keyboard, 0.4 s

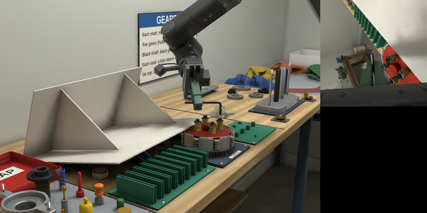R 99 271 1053, 9 53 -84, 0 85 53, 4. Base. Camera 394, 0 26 97, 100 -1 0

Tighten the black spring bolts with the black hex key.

> d1 f7 s1 i1 q2 j1 x4
